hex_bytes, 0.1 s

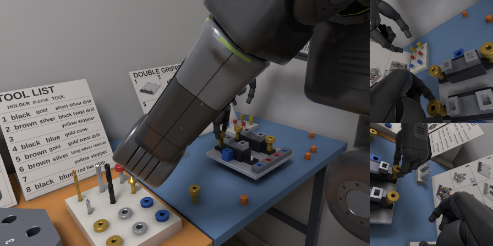R 189 274 915, 0 100 0, -97 0 -23, 21, tips 15 22 124, 15 73 125, 6 44 74, -10 40 66, -22 39 60. L 96 327 763, -1 100 1, -51 1 -86, 12, tips 15 -27 125, 16 -64 125, 6 -45 62, -10 -43 56, -22 -41 51. Base. Camera 425, -2 36 93, 100 4 0

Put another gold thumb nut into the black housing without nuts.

800800800800800800C79800800800800800800800800800800800800800800800800800800800800800FFF7F48948207F077182480080080D80280A816800800800800800800
